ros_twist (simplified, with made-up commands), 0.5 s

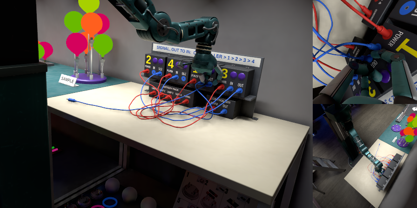R 667 -138 132, 55 -2 -83, 83 -3 55, 39, tips 0 30 107, 23 13 148, -24 14 148. Base. Camera -373 -567 367, 80 52 -29, 56 -82 8

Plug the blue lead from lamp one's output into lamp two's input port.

twist: {linear: {x: 0.000, y: 0.000, z: 0.000}, angular: {x: 0.00, y: 0.00, z: 0.00}}
gripper: {position: 0.032}
thumb: {thumb_x: 0.000, thumb_y: 0.000, thumb_z: 0.000}
index: {index_x: -0.005, index_y: -0.002, index_z: 0.003}
middle: {middle_x: 0.006, middle_y: -0.004, middle_z: 0.003}
cmd_vel: {linear: {x: 0.000, y: 0.000}, angular: {z: 0.000}}
